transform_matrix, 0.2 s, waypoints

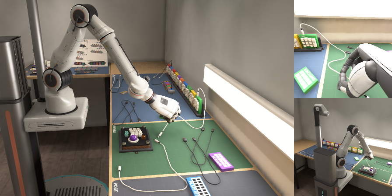R 639 -79 62, 18 49 -85, 94 -35 0, 0, tips 25 57 155, 27 74 158, 9 63 89, -15 61 80, -32 60 72. Base. Camera 350 -1356 659, 12 93 -35, 99 -13 1
matrix: 0.299 0.937 0.184 0.639 0.798 -0.351 0.491 -0.079 0.524 0.000 -0.852 0.062; gripper: 0.000; thumb: 0.025 0.057 0.155; index: 0.027 0.074 0.158; middle: 0.009 0.063 0.089; ring: -0.015 0.061 0.080; little: -0.032 0.060 0.072
base: 0.000 0.000 0.000

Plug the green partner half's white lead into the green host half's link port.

matrix: 0.294 0.937 0.189 0.663 0.794 -0.349 0.497 -0.068 0.532 0.004 -0.847 0.033; thumb: 0.025 0.066 0.150; index: 0.028 0.064 0.152; middle: 0.009 0.064 0.090; little: -0.031 0.060 0.072
